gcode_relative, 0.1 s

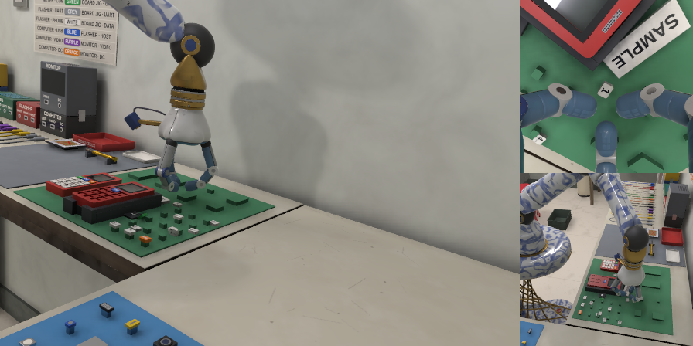R 508 -213 885, -1 -1 -100, 99 10 -1, 18, tips 0 -17 133, 15 9 133, -14 8 132. Base. Camera -83 -678 1122, 86 45 -24, 49 -86 13

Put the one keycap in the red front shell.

G91 G1 X-0.1 Y-0.1 Z-6.5 A0.0 B0.0 C0.0 S17.9
